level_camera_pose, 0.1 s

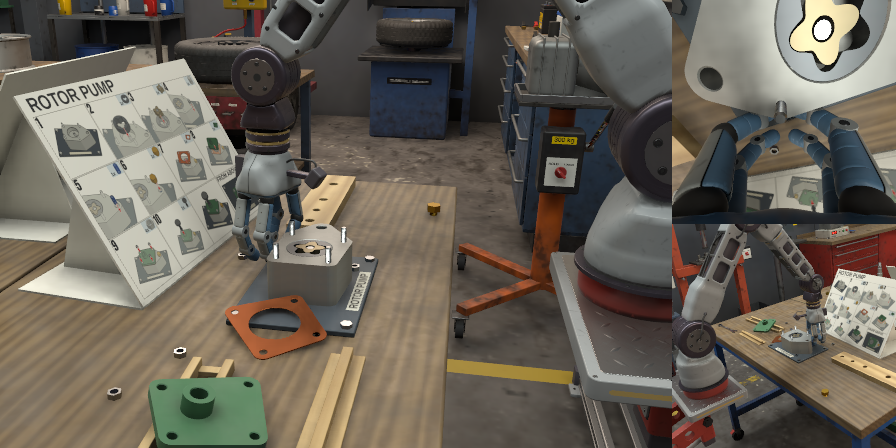R -93 373 904, -1 100 0, -50 0 -87, 10, tips 18 -12 147, 18 14 147, -18 13 146, -18 -13 146. Base. Camera 405, 0 34 94, 100 -1 0
R477593476499600500450500413010t500500500i500500500m500500500r500500500 B500500500

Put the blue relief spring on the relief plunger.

R477593476499600500450500413000t500508496i500488495m500489495r500511495
